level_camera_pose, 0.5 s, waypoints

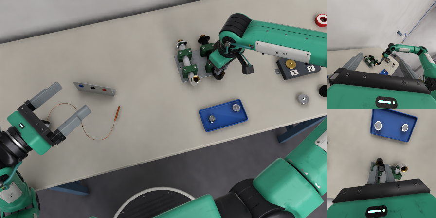R 189 843 447, 0 100 0, -78 0 -62, 21. L -210 575 230, 68 9 73, 70 -36 -61, 110. Camera 963, 0 94 34, 100 0 0
R547711362500600500422500438021 L447644308568509573570464439110

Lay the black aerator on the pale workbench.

R524708353500600499431500428011
